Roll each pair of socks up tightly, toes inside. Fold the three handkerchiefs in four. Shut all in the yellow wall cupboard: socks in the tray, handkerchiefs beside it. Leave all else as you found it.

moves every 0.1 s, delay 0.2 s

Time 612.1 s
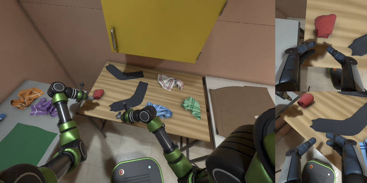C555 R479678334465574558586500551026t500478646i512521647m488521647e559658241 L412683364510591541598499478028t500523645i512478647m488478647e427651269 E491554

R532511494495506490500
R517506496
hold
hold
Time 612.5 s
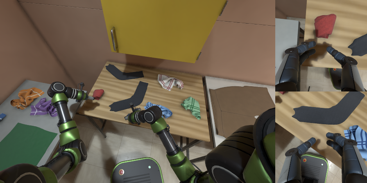C555 R492682332482581555590491543028t500477646i512522647m488522647e560658237 L412683364510591541598499478028t500523645i512478647m488478647e427651269 E491554

hold
hold
B506503495
B516509486
R500500501 B528515476
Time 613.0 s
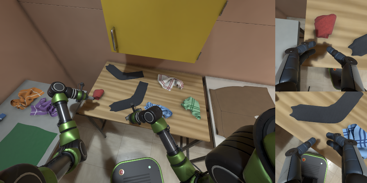C555 R493683332483582555590490543028t500477646i512522647m488522647e560658237 L412683364510591541598499478028t500523645i512478647m488478647e427651269 E491554

B539521468
B548525461
B554528455
B557529452
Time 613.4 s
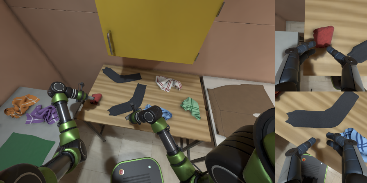C554 R492680336483582555590490543028t500477646i512522647m488522647e558656242 L412680368510590541598500478028t500523645i512478647m488478647e425649274 E491554

B558530451
B557529453
B553527456
B546523461
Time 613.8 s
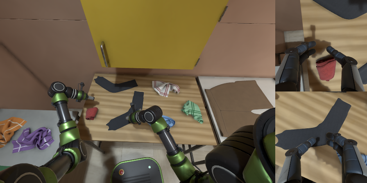C555 R489686336484582555590490541028t500477646i512522647m488522647e554661239 L408686369511591541597499477028t500523645i512478647m488478647e421654273 E491554

B536519469
B526514478
B514508488
hold
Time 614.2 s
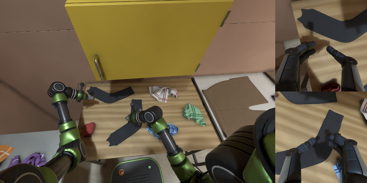C555 R494686334483582554589490544028t500477646i512522647m488522647e562660238 L413686364510591541598499479028t500523645i512478647m488478647e428654269 E491554

hold
hold
hold
hold
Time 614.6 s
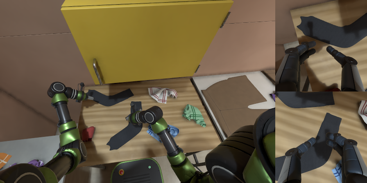C555 R496682332482582555590490543028t500477646i512522647m488522647e564657237 L416682362510591541598499479028t500523645i512478647m488478647e430650267 E491554

hold
hold
hold
hold
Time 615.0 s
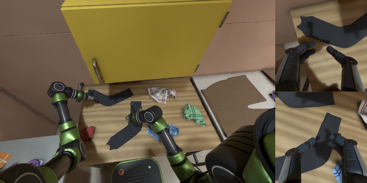C555 R496682333483582555589490543028t500477646i512522647m488522647e563657238 L415682364510591541598499479028t500523645i512478647m488478647e429650269 E491554

hold
hold
R498504506 L498500504500501501500
R496508513 L496500509500502501500
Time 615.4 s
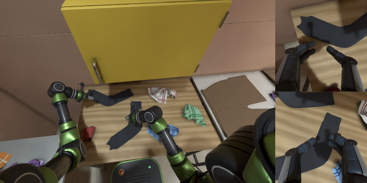C555 R496682333482582555590490543028t500477646i512522647m488522647e563657238 L415682364510591541598499479028t500523645i512478647m488478647e429650269 E491554

R495512520501500500500 L495500513501503502500
R494514523 L494500515501503502500
R493514525501500501500 L494502515501503503500
R493514526502500501500 L494503515500503503500
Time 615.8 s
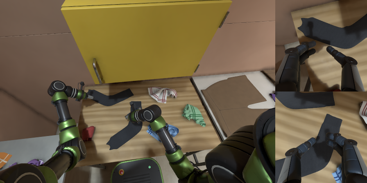C555 R495684336483582555589490543028t500477646i512522647m488522647e561658241 L414682366509591541597500477028t500523645i512478647m488478647e428649271 E491554

R493513528 L494504516500503503500
R492513529 L494504516501504503500
R492511531501499500500 L494505516501504503500
R491510532 L494506516501504503500
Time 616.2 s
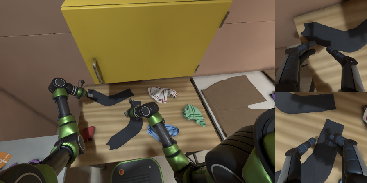C555 R492689345482581556590490543028t500477646i512522647m488522647e558658246 L412683371508591541596503474028t500523645i512478647m488478647e427646276 E491554

R491508534499499500500 L495507515501504503500
R490506535497500499500 L495507514501504503500
R489504537496500499500 L496508513501504503500
R489503538495500498500 L497508513501504503500
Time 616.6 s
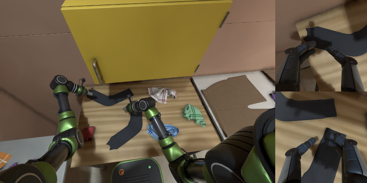C555 R489693356482581556589490544028t500477646i512522647m488522647e553658255 L409685377507591542595507469028t500523645i512478647m488478647e425643281 E491554

R489502538495500498500 L497509513500504503500
R489502537494500498500 L498510512500504503500
R491502535494500498500 L499509511500503503500
R492502533494500498500 L500510509501503503500
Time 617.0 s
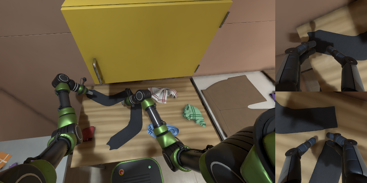C555 R485694368483584552589490545028t500477646i512522647m488522647e547656269 L408689381506591542593510465028t500523645i512478647m488478647e424640285 E491554

R495502529494500498500 L500510509
R496503526494500497500 L500511507
R498504522493501496500 L500512507
R498505520492501494500 L500512506
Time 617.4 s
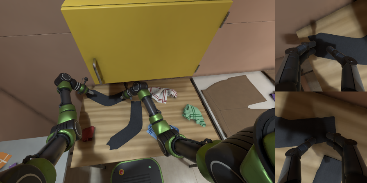C555 R483696379485588546589491545028t500477646i512522647m488522647e541651283 L408692385505591542591513462028t500523645i512478647m488478647e423637288 E491554

R499506517492500494500 L501513505
R499506514492500494500 L501511504
L501507503
R501501503
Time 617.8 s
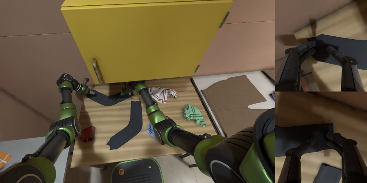C555 R482698386491592538588490546028t500477646i512522647m488522647e537646294 L407697387505591542591513461028t500523645i512478647m488478647e422635291 E491554

R501499500499500499500
hold
hold
hold
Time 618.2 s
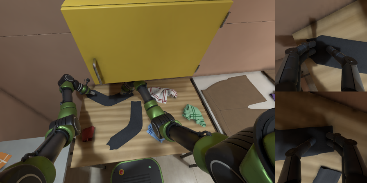C555 R482699388494594534588489546028t500477646i512522647m488522647e535643298 L407699388505591542591513461028t500523645i512478647m488478647e422634292 E491554

R501500499 L500500499
R501501500 L500501499
R501502500 L501501499
R501502500 L501501500
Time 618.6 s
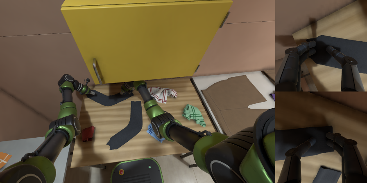C555 R482699389494594533588489546028t500477646i512522647m488522647e535642298 L407699388505591542591513462028t500523645i512478647m488478647e422634292 E491554

R500502500 L501502500
R500503500 L501503501
Rt500503499i500497499m500498499 Lt500498499i500502499m500503499
Rt500506498i500495498m500495498 L502502500t500494498i500506498m500506498
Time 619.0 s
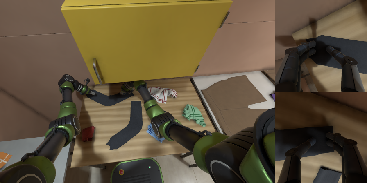C555 R482700389494594533588489546027t500477646i512522647m488522647e535642299 L407699389505591542591513461027t500523645i512478647m488478647e422634293 E491554

R500502499t500509497i500493498m500493498 Lt500491497i500508497m500508497
R499502499t500509497i500493498m500493498 L502501498t500491498i500507498m500507498
Rt500507498i500494499m500494499 L503501498i500505499m500506499
R499501498m500495499 Lt500496500i500504500
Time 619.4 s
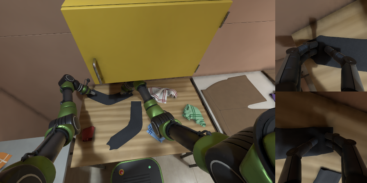C555 R481700389494594533588489546016t500484643i512517645m488517645e535642299 L407700389505591542591513461015t500516643i512484645m488483645e422633293 E491554

R499502498t500503500i500496500m500496500 L503501498t500497500i500503500m500504500
R498502498t500503500m500496500 L503502498t500497499i500503500m500504500
Rt500503500i500497500 L503502498t500496499i500503500m500504500
R498502498t500503499i500497499m500496499 L504502498i500503500m500504500
